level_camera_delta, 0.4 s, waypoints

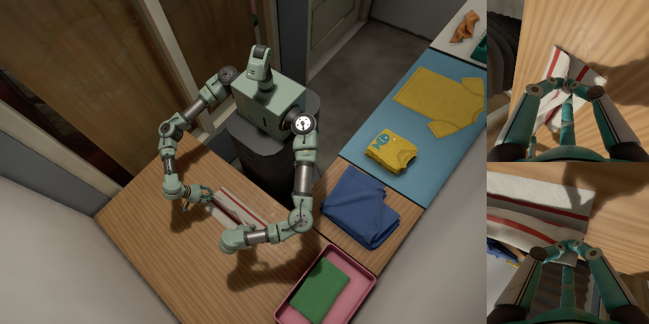R -387 1341 514, 47 87 14, -40 7 91, 0, tips 0 -5 147, 6 2 149, -9 6 148. L -181 1341 331, 23 90 36, 31 29 -91, 0, tips 0 4 148, 9 -8 147, -5 -4 148. Base. Camera 2204, -14 88 45, 99 16 0

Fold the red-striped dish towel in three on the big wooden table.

R488523486504500496546t500530479i462479463m537478467 L488523487503500496543t500470478i466522470m535521466 B500500500
